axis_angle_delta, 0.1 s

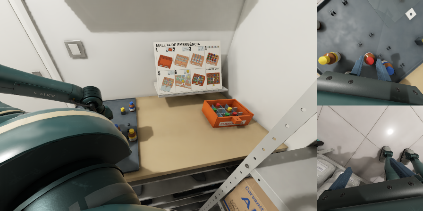R -104 -300 478, -1 0 -100, -31 95 0, 110. L 157 510 912, -2 27 -96, 100 6 0, 36. Base. Head 46 35. Camera 91 63 1315, 57 58 -58, 72 -70 0

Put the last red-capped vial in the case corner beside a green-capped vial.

right position: 0.0 0.0 0.0
left position: 0.0 0.0 -0.2; rotation: 0.62 -0.36 0.70 0.1
head: -0.2 0.0
